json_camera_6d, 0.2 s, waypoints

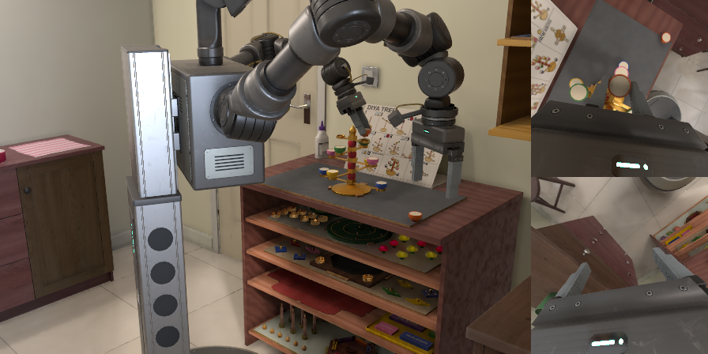R 333 12 1144, 2 96 29, -30 -27 91, 110. L 318 -151 1851, 45 90 1, -50 26 -83, 37. Base. Camera 619, -2 -96 -29
{"right": {"position": [0.333, 0.012, 1.144], "rotation": [-0.952, 0.103, -0.287, -0.304, -0.271, 0.913], "gripper": 0.110}, "left": {"position": [0.318, -0.151, 1.851], "rotation": [0.740, -0.365, -0.564, -0.503, 0.256, -0.825], "gripper": 0.037}, "base": [0.000, 0.000, 0.000]}

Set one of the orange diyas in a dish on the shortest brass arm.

{"right": {"position": [0.333, 0.012, 1.144], "rotation": [-0.952, 0.103, -0.287, -0.304, -0.271, 0.913], "gripper": 0.110}, "left": {"position": [0.318, -0.140, 1.854], "rotation": [0.740, -0.366, -0.564, -0.503, 0.256, -0.826], "gripper": 0.033}, "base": [0.000, 0.000, 0.000]}
